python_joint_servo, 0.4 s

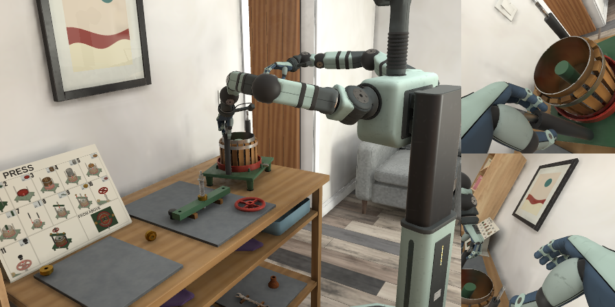R joints 111 19 65 57 -11 -47 -46, 617 45 394, -11 66 -74, 42 71 57, 60, tips 12 3 105, 17 75 105, 4 75 106, -10 76 102. L joints 136 68 46 96 50 -12 -79, 527 377 219, -1 0 -100, -94 35 1, 27, tips 11 -20 104, 20 -58 105, 6 -62 105, -8 -36 47. Torso joints 821. Base. Camera -749 1317 643, 77 -57 -30, -61 -79 -5
right.servo_j([1.931, 0.334, 1.127, 0.993, -0.193, -0.824, -0.795])
right.gripper.move(0.060)
right.move_thumb(0.012, 0.003, 0.105)
right.move_index(0.017, 0.075, 0.105)
right.move_middle(0.004, 0.075, 0.106)
right.move_ring(-0.010, 0.076, 0.102)
left.servo_j([2.378, 1.185, 0.795, 1.673, 0.880, -0.208, -1.382])
left.gripper.move(0.027)
left.move_thumb(0.011, -0.020, 0.104)
left.move_index(0.020, -0.058, 0.105)
left.move_middle(0.006, -0.062, 0.105)
left.move_ring(-0.008, -0.036, 0.047)
torso.move(0.821)
base.move(0.000, 0.000, 0.000)

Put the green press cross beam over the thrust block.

right.servo_j([1.930, 0.334, 1.127, 0.992, -0.193, -0.824, -0.795])
left.servo_j([2.378, 1.184, 0.796, 1.672, 0.880, -0.208, -1.382])
left.gripper.move(0.039)
left.move_thumb(0.013, -0.014, 0.105)
left.move_index(0.020, -0.064, 0.106)
left.move_middle(0.006, -0.065, 0.106)
left.move_ring(-0.008, -0.035, 0.055)
